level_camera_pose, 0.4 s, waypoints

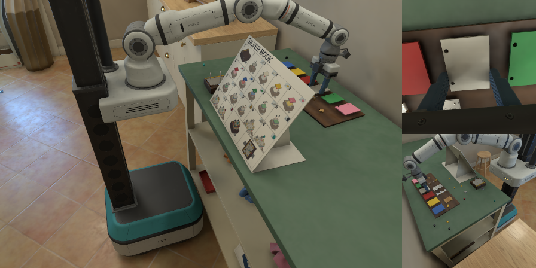R 492 627 1052, -9 100 -5, 39 -1 -92, 55. Base. Camera 1506, 0 64 77, 100 1 0
R623657513491600495539499408055 B500500500

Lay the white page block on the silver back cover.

R620649514491600495539499408045
